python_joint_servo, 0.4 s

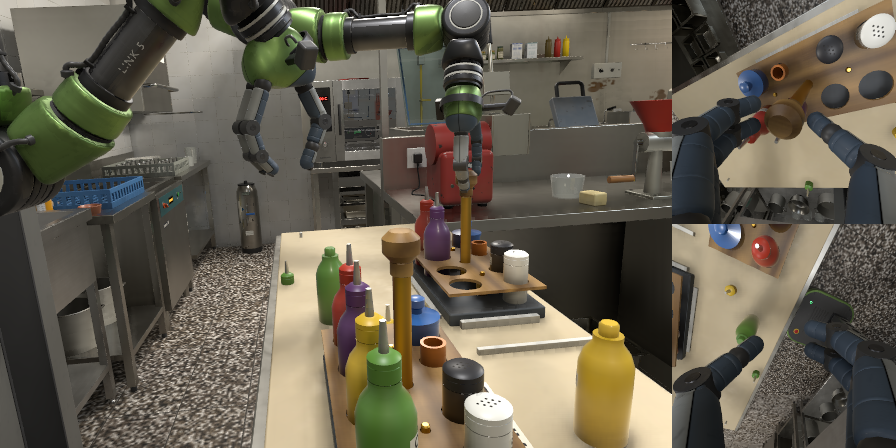R joints 7 -5 140 22 -100 155, 415 -222 1184, 0 0 -100, -88 -47 0, 38, tips 0 -28 145, 12 27 147, -12 26 146. L joints -22 58 31 22 -91 82, 717 -38 1122, 17 26 -95, -47 -83 -31, 43, tips 0 31 145, 12 -29 147, -12 -29 147. Torso joints 827. Base. Camera 415 -814 1238, 9 97 -23, 99 -11 -5
right.servo_j([0.124, -0.093, 2.450, 0.386, -1.740, 2.713])
right.gripper.move(0.038)
right.move_thumb(0.000, -0.028, 0.145)
right.move_index(0.012, 0.027, 0.147)
right.move_middle(-0.012, 0.026, 0.146)
left.servo_j([-0.388, 1.013, 0.537, 0.384, -1.583, 1.436])
left.gripper.move(0.043)
left.move_thumb(0.000, 0.031, 0.145)
left.move_index(0.012, -0.029, 0.147)
left.move_middle(-0.012, -0.029, 0.147)
torso.move(0.827)
base.move(0.000, 0.000, 0.000)

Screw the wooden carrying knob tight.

right.move_middle(-0.012, 0.027, 0.147)
left.servo_j([-0.386, 1.010, 0.544, 0.217, -1.194, 2.555])
left.move_thumb(0.000, 0.030, 0.146)
